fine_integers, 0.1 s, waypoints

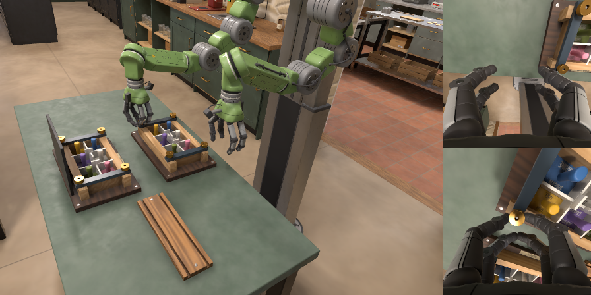R 583 -173 87, 0 0 -100, -46 89 0, 19, tips 18 -17 147, 18 18 146, -18 6 143, -18 -6 143. L 440 199 167, 0 0 -100, 3 -100 0, 69, tips 18 43 147, 18 -43 146, -18 -42 146, -18 42 147. Base. Camera 964 850 697, -51 -66 -55, -82 57 9
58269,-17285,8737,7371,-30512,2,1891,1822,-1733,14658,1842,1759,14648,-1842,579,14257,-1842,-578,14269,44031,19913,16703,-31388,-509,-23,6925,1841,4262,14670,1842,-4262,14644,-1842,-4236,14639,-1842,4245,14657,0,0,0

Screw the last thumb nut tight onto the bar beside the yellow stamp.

58392,-18202,8751,-916,-31451,20,398,1842,-107,14042,1842,-247,13846,-1842,-125,13864,-1842,128,13876,43973,19832,16674,-31389,-510,-23,6974,1841,4268,14669,1842,-4296,14646,-1842,-4270,14640,-1842,4282,14658,-58,-40,-1
